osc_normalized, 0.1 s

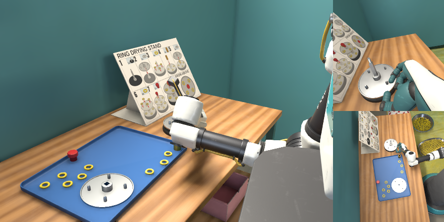R 442 -482 70, 62 -39 -68, -52 -85 1, 10, tips 17 29 105, 18 64 105, 6 43 72, -10 40 64, -21 39 58. Base. Camera 137 380 502, 36 -85 -39, -92 -39 0

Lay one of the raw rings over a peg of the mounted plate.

[-0.003, 0.062, 0.013, 0.035, 0.074, 0.047, 0.62, 0.000, 0.000, 0.000, 0.000, 0.000, 0.000, 0.000, 0.000, 0.000, 0.000, 0.000, 0.000, 0.000, 0.000, 0.000, 0.000, 0.000, 0.000]
